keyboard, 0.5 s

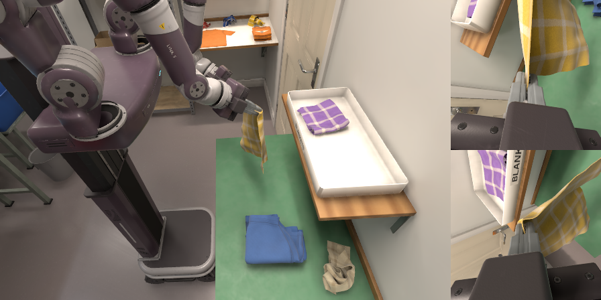R 54 450 572, 69 64 33, -53 76 -38, 2. L 17 543 775, 76 54 -36, -64 73 -25, 6. Base. Camera 1653, -5 73 68, 100 7 0

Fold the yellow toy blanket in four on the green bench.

R> a4 f8 w12 i13 q13 j4 x1 L> d9 r25 w29 i10 q1 j2 x2
